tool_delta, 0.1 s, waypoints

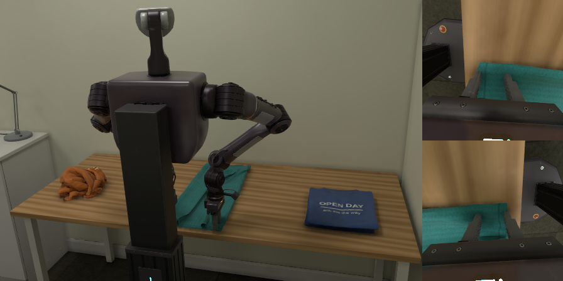R -20 922 1559, 0 100 0, -27 0 -96, 42. L -228 921 1617, 0 100 0, 28 0 96, 42. Base. Camera 938, -2 33 94, 100 5 0

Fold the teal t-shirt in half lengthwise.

R501496503499500501490 L500503503500499500491 B500500500
